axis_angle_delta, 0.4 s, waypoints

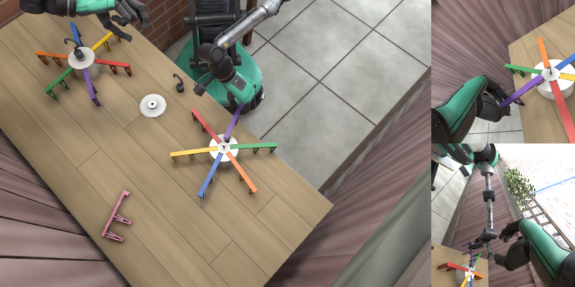R 515 -228 380, 34 54 -77, -39 83 40, 34, tips 15 23 124, 24 72 125, 6 72 125, -10 40 66, -21 39 60. L 609 37 96, 3 1 -100, -55 -84 -3, 9, tips 16 -34 124, 21 -59 126, 3 -58 125, -9 -40 66, -21 -39 60. Base. Camera 1067 -75 1023, -35 3 -94, 8 100 0

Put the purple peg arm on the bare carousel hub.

right position: 0.0 0.0 0.0; gripper: 3.4; thumb: 0.0 0.0 0.0; index: 0.0 0.0 0.0; middle: 0.0 0.0 0.0; ring: 0.0 0.0 0.1; little: 0.1 0.0 0.0
left position: 0.4 0.3 -1.5; gripper: 0.0; thumb: 0.0 -1.3 -0.4; index: 0.0 0.6 -0.1; middle: 0.1 0.5 -0.2; ring: -0.1 0.0 0.0; little: 0.0 0.0 0.0
base: 0.0 0.0 0.0
